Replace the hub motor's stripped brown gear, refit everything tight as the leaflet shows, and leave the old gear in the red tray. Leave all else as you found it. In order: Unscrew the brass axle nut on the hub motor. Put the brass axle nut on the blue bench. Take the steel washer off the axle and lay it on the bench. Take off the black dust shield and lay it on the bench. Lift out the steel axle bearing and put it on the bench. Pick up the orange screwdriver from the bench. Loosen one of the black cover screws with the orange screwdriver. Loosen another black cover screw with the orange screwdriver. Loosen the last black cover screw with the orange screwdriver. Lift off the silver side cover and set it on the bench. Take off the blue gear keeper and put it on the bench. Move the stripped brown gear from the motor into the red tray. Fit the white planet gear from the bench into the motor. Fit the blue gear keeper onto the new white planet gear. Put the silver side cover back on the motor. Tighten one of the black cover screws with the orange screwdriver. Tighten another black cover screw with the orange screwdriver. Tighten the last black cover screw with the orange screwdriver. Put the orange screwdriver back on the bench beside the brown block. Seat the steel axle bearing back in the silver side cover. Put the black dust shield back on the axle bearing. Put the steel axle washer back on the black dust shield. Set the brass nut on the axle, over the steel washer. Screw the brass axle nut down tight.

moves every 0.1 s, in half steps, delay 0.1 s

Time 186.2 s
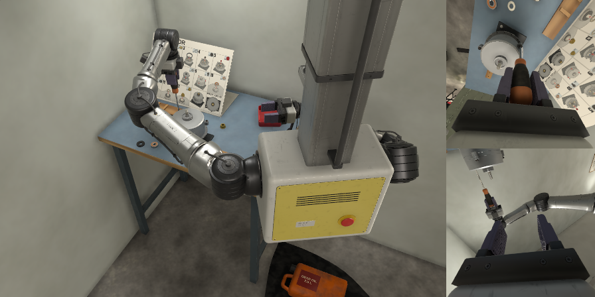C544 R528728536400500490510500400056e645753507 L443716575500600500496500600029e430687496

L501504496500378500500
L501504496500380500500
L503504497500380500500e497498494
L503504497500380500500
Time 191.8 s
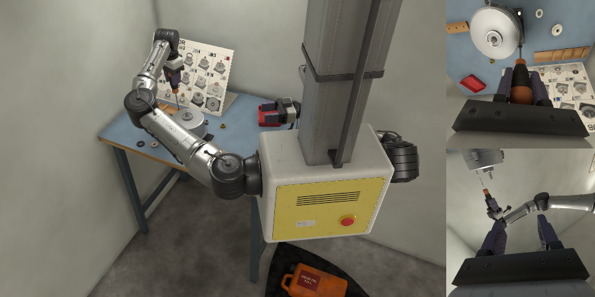C544 R528728536400500490510500400056e645753507 L443715574500600500415500553029e429686495

L503506497500378500500
L504506498500380500500e499500499
L503506500500380500500
L503506500500378500500
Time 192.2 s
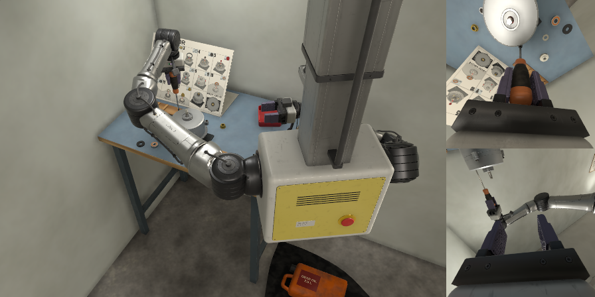C544 R528728536400500490510500400056e645753507 L444715574500600500408500460029e429686495

L503506500500378500500e500500500
L501506501500378500500
L501506501500380500500
L501506501500378500500
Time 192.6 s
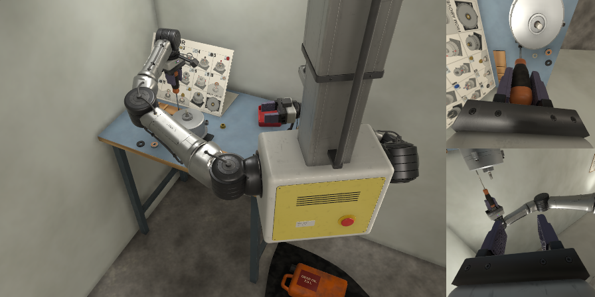C544 R528728536400500490510500400056e645753507 L444715574500600500461500408029e430686496

L500506503500378500500e501496501
L500506503500380500500
L500506503500378500500
L500506503500378500500
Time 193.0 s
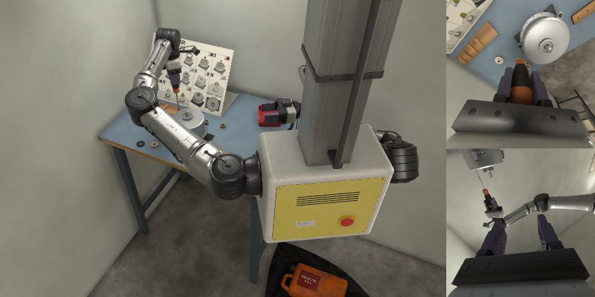C544 R528728536400500490510500400056e645753507 L444715575500600500546500411029e430686496

L499506501500388500500e500496500
L499506501500428500500
L500506500500470500500
hold
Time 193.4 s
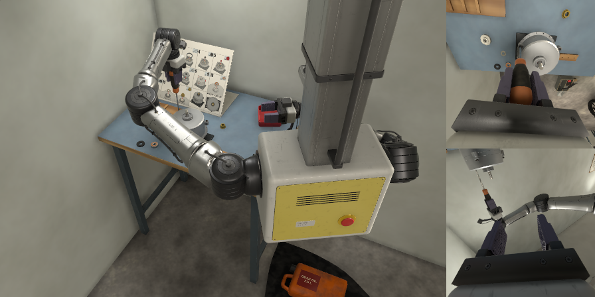C544 R528728536400500490510500400056e645753507 L444715575500600500585500447029e431685496

hold
L500498500500502500500
L501492499500512500500
L501490499500552500500
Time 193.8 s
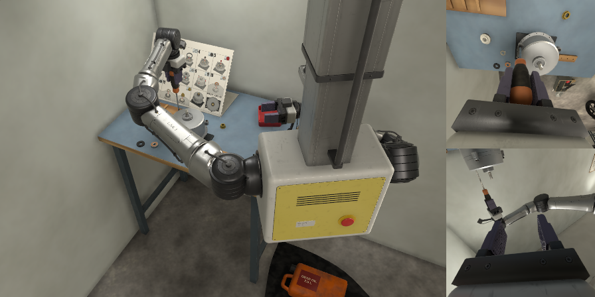C544 R529728536400500490510500400056e645753507 L444715575500600500581500441029e431685496

L501494499500596500500
L500498497500618500500
L501500496500624500500e495500493
L501502496500624500500
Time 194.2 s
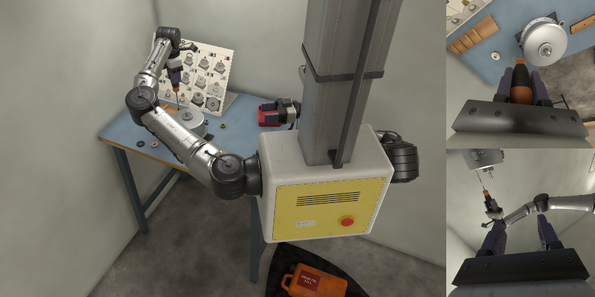C544 R529728536400500490510500400056e645753507 L444714575500600500520500402029e430685496

L500500497500624500500
L498500496500624500500
L497500497500624500500e497496494
L497498497500624500500
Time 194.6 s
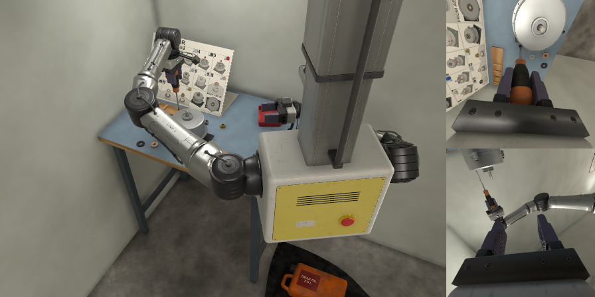C544 R529728536400500490510500400056e645753507 L444714574500600500436500423029e430686495

L496498499500622500500
L496500499500622500500
L496500499500624500500e499498499
L496498502501626501500
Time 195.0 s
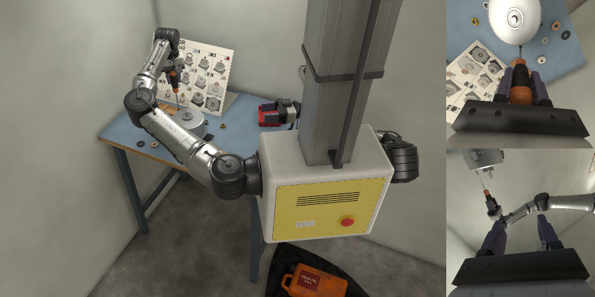C544 R529728536400500490510500400056e645753507 L443714573501600500400501502029e429686495

L497498503501624501500
L497502503499622501500
L497500503500624500500e503496503
L499500504500624500500
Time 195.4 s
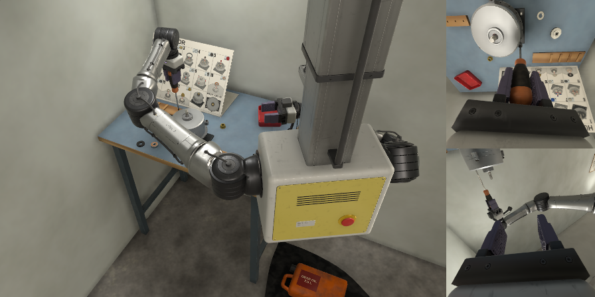C544 R529728536400500490510500400056e645753507 L443714574500600500439500580029e430686495

L499498504501624501500
L500500503500624500500
L500500503500622500500e503496506
L500500503500602500500
